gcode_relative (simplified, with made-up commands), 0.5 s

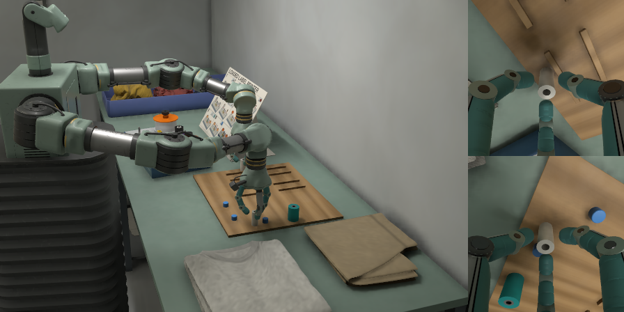R 638 -154 56, 0 -1 -100, -13 99 -1, 32, tips 0 -24 146, 22 13 146, -20 11 147. L 650 238 56, 0 0 -100, 17 -99 0, 33, tips 0 24 146, 21 -12 147, -22 -13 146. Base. Camera 419 -1600 866, 10 91 -40, 99 -10 0

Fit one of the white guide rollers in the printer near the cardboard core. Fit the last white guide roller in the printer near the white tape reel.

T1 G91 G1 X-0.2 Y-0.6 Z-5.0 A0.0 B0.3 C0.5 S15.3
T1 M100 (thumb) 0.0 6.2 0.0
T1 M100 (index) -5.7 -3.6 0.1
T1 M100 (middle) 7.2 -4.2 -0.3
T2 G91 G1 X0.1 Y0.1 Z-4.4 A0.0 B0.0 C0.0 S17.3
T2 M100 (thumb) 0.0 -6.3 0.5
T2 M100 (index) -7.0 4.4 -0.4
T2 M100 (middle) 6.4 3.2 0.5
